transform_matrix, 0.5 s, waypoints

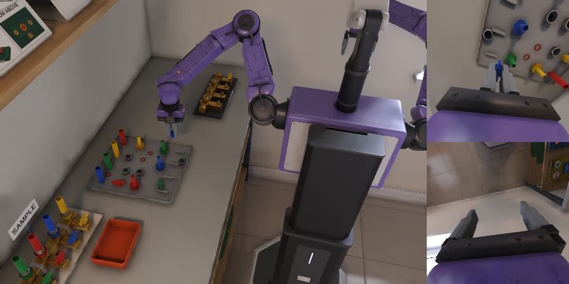R 544 -59 291, 0 0 -100, 0 100 0, 94. L 67 583 117, -1 1 -100, -18 98 1, 14. Base. Camera -910 156 1046, 71 19 -68, 26 -97 -1
right matrix: -1.000 0.001 0.001 0.544 0.001 1.000 0.000 -0.059 -0.001 0.000 -1.000 0.291; gripper: 0.094
left matrix: -0.984 -0.179 -0.013 0.067 -0.179 0.984 0.006 0.583 0.011 0.008 -1.000 0.117; gripper: 0.014
base: 0.000 0.000 0.000

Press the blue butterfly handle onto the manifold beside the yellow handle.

right matrix: -1.000 0.001 0.000 0.544 0.001 1.000 0.001 -0.059 0.000 0.001 -1.000 0.291
left matrix: -0.996 -0.088 -0.003 0.282 -0.088 0.996 0.001 0.536 0.003 0.001 -1.000 0.122; gripper: 0.000
